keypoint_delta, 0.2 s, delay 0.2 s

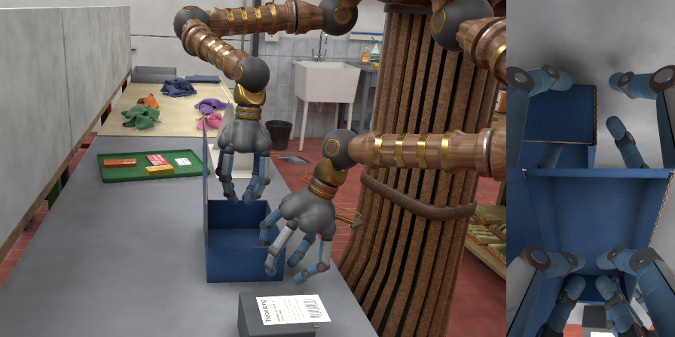R -7 418 1013, -4 98 -18, 80 -7 -59, 27, tips 0 -23 179, 24 0 179, 0 23 179, -23 0 179. L 94 519 883, -35 94 -1, 75 27 -60, 69, tips 0 44 179, 44 0 179, 0 -44 179, -45 0 179. Base. Camera 558, 2 33 95, 100 -6 0

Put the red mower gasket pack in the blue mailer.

R500488500497500502504499497t500500500i500500500m500500500r500500500 L500488500504501497497498502t500500500i500500500m500500500r500500500 B500500500
